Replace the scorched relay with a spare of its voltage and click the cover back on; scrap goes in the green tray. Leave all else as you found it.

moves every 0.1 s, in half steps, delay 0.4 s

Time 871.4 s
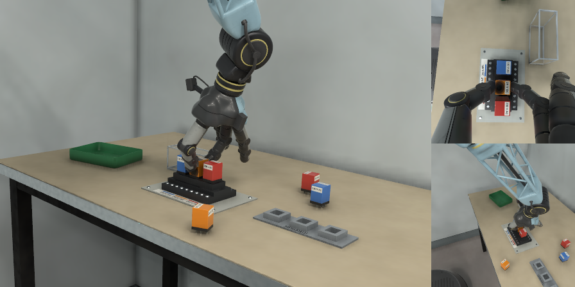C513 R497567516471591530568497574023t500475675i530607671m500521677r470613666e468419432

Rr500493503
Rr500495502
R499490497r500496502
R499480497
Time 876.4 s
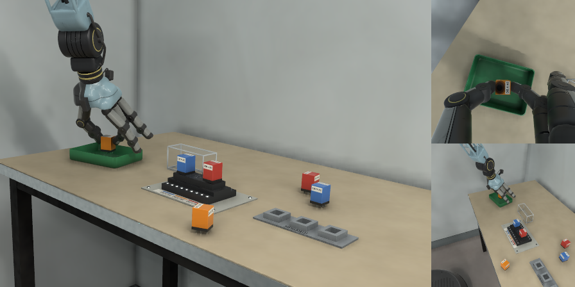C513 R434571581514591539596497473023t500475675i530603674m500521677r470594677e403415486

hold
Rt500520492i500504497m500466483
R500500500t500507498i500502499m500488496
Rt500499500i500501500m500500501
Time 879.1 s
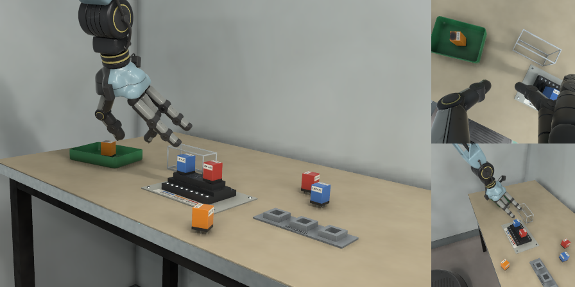C513 R459558536514592536595497470049t500463676i530622660m500535678r470617664e420397453

R557506399497504501500r500505496e530494444
R561508396r500505496e529496445
R561510392497502501500r500505496e526498448
R560508393497502501500r500503497e521498453
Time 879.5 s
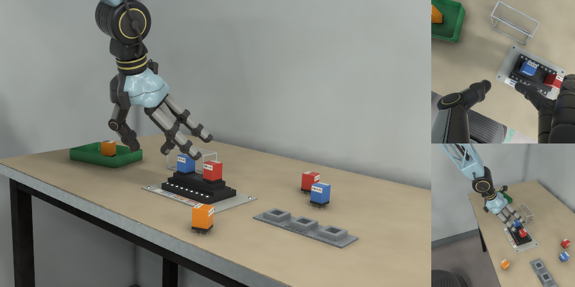C513 R471559515514593533595497468049t500463676i530622660m500535678r470618663e428396441

R560506393497502501500
R558508397496502500500
R555510402496502500500
R551508411497502501500
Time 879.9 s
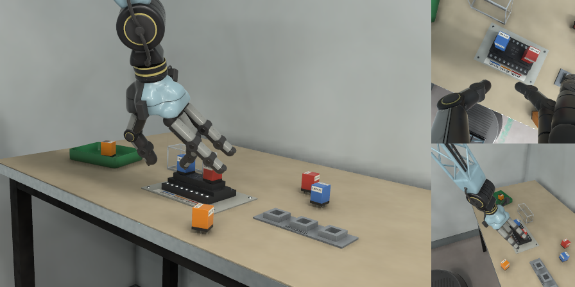C513 R482561494514594532594497466049t500463676i530622660m500535678r470622659e435395429

R539504430
R525502454
R512502479498502499500
R505502494
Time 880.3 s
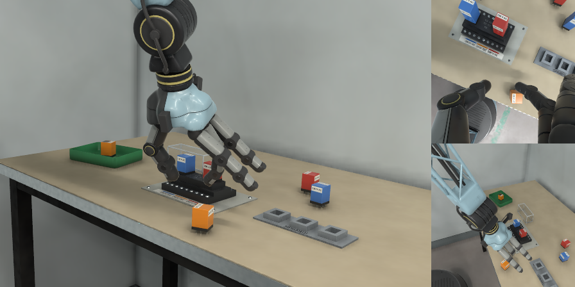C513 R495562472514594530594497465049t500463676i530622660m500535678r470624657e440395418

hold
hold
hold
R497510501500498500500i500503497
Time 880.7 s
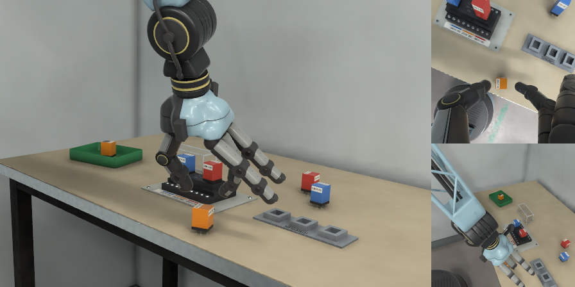C513 R501563461514594530593497464049t500463676i530622660m500535678r470624657e442396412

R495522502t500502500m500497500
R493540501498498499500t500507499i500501499m500489498r500496503
R495550502t500503500i500504497m500497500r500501500
R496544500500498500500t500505500m500497500
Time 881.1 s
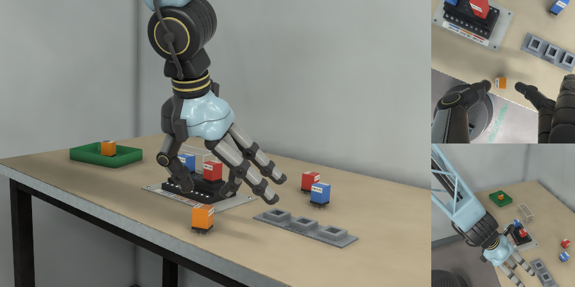C513 R501563461515594529593497464049t500463676i530622660m500535678r470624657e442396413

R499530497t500506501m500497501
R498512499t500509501m500492501
R499504502t500505500m500497500
Rt500509497i500497503m500486496r500497503
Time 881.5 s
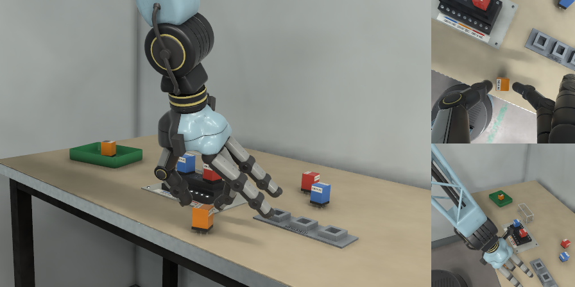C513 R500571462515595529594496465039t500466675i530621661m500529677r470622659e450400411

Rt500519493i500493506m500471488r500493506
Rt500528487i500493506m500458478
Rt500529487i500492506m500458478r500492506
Ri500492506r500492506
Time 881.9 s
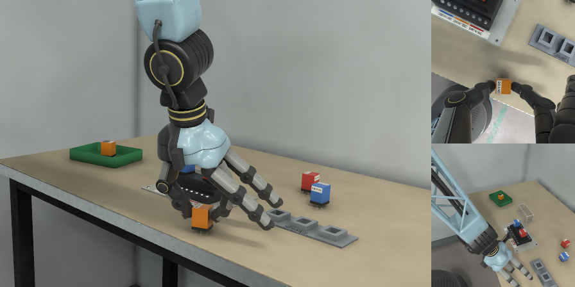C513 R499575462514595529594496466029t500473676i530625657m500525678r470625657e455403408

Ri500492506r500492506
R500496500i500492505m500458478r500492505
R500486500i500492505r500492505
R500468500i500492505r500492505
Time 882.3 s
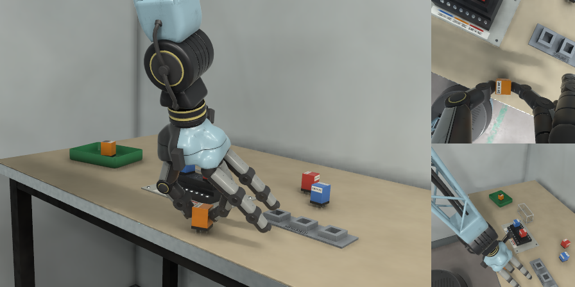C513 R500575461514595529594496466023t500476675i530616664m500522677r470616664e455403408

R498438504499504502500i500492505r500492505
R498418508499508502500r500492504
R498434517499514502500
R498464521496520503500
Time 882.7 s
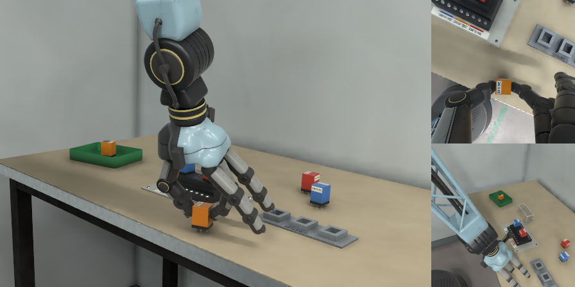C513 R500574461514595529594496466023t500476675i530607670m500522677r470608670e454403409

R499482524496522503500r500496501
R498482526496524503500
R497484523498524504500
R498490526498524504500
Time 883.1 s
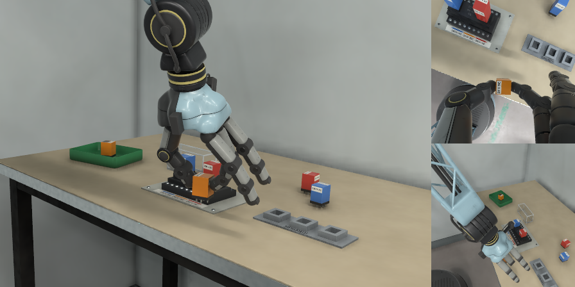C513 R499560463515595528592497461023t500476675i530600675m500522677r470598675e438394417

R497492528496526503500
R497494528497526501500
R497496528497526501500
R499496524496526503500
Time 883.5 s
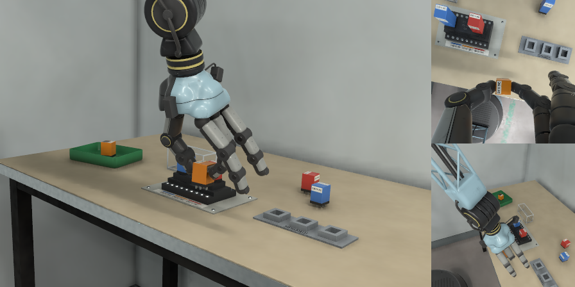C513 R499556468517596524584499446023t500476675i530600675m500522677r470594676e430392426

R497494528496526503500
R496496530496528503500
R498496530496528503500
R498496530496528503500
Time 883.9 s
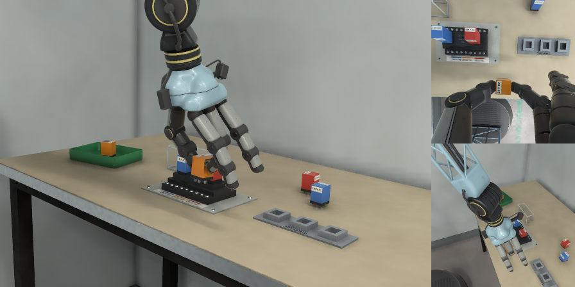C513 R499555473519596519572499431023t500476675i530600675m500522677r470594676e425392436

R498496530497530501500
R498494530499530502500
R498494535497534501500
R497494537497538501500
